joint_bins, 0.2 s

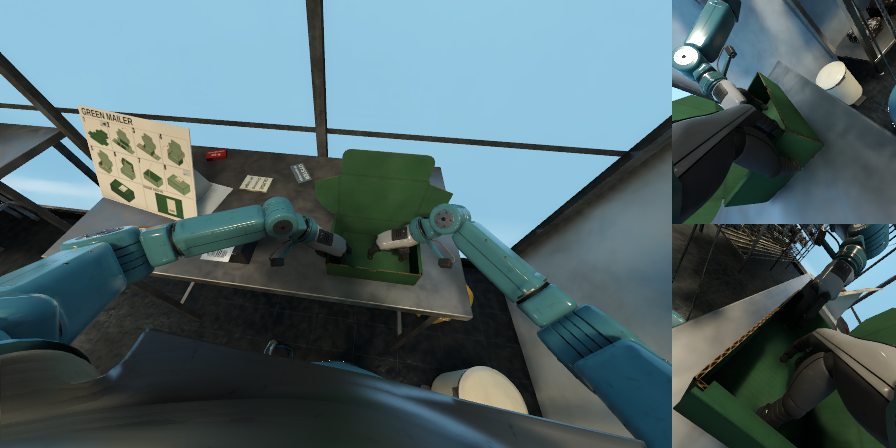R joints 41 23 -52 79 74 -65 -62, 448 -65 17, 7 3 -100, -6 100 3, 47, tips 15 -2 123, 21 87 126, 4 33 71. L joints 45 39 -70 103 62 -47 -36, 410 81 35, 22 0 -98, -7 100 -1, 19, tips 15 -29 126, 22 -64 126, 4 -63 125. Torso joints 407. Base. Head 11 53. Camera 108 14 596, 59 11 -80, 19 -98 0

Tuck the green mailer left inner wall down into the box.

128 128 128 128 128 128 128 139 125 118 129 128 147 125 128 128 128 128 129 128 129 129 127 128 12 128 128 128 128 128 128 128 128 128 128 128 128 128 128 128
